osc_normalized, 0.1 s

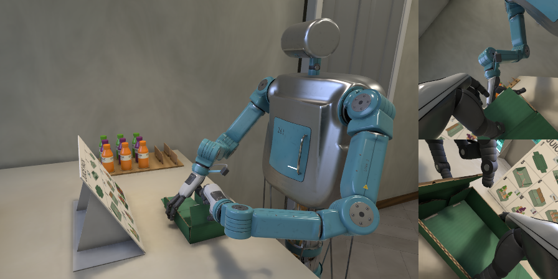R 460 -65 882, -15 -3 -99, 98 16 -15, 96, tips 15 -36 106, 21 129 107, 4 130 108. L 458 49 962, 3 -70 -71, -3 71 -70, 42, tips 15 -8 124, 15 -86 125, 6 -44 74. Base. Camera 787 809 1408, -39 -88 -27, -92 40 2

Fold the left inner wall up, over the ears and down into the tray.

[0.000, 0.000, 0.000, 0.000, 0.000, 0.000, -1.00, 0.000, 0.000, 0.000, 0.000, 0.000, 0.000, 0.000, 0.000, 0.000, -0.003, -0.006, 0.000, 0.000, 0.000, 0.000, 0.19, 0.000, 0.000, 0.000, 0.000, 0.000, 0.000, 0.000, 0.000, 0.000, 0.000, 0.000, 0.000]
